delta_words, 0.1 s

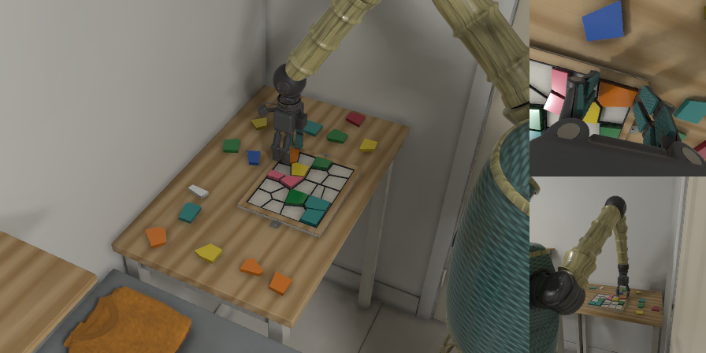R 56 1136 1404, 0 100 1, 48 -1 88, 68. Base. Camera 1173, 0 66 75, 100 1 0

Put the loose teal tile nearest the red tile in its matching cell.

R right 11 up 13 away 17 cw 1 close 3 B500500500
